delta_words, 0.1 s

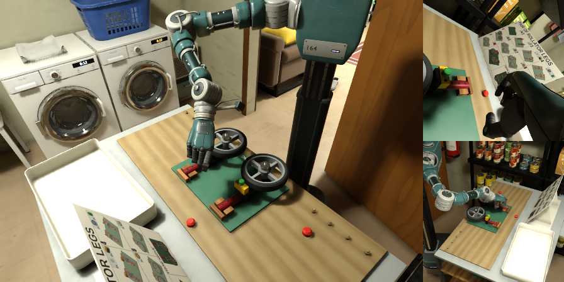R -47 576 576, -13 97 -20, -4 -20 -98, 20, tips 16 22 109, 17 70 106, 6 44 72, -9 40 64, -21 39 57. Base. Camera 703, -3 64 77, 100 5 0

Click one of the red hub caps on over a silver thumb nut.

R left 11 down 6 near 28 ccw 14 tipleft 4 open 9t501494498i499507501m499500502r500500503l500500502
